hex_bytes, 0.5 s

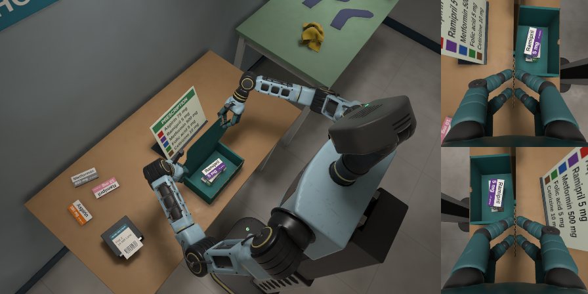R 144 1101 712, -31 86 -39, -76 2 65, 0, tips 19 -6 131, 19 9 131, -19 9 132, -19 -6 132. L -39 1101 479, 30 87 39, 81 -2 -58, 0, tips 19 6 131, 19 -9 131, -19 -10 131, -19 7 131. Base. Camera 2105, 10 88 47, 99 -11 0

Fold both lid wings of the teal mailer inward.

81F75880D77386AC02FFF8008367E28007B27D48007B87CA8008477CA81D8A68138868743FFFFC8007A97CE8008897AC8008937AC80077A7B5800800800
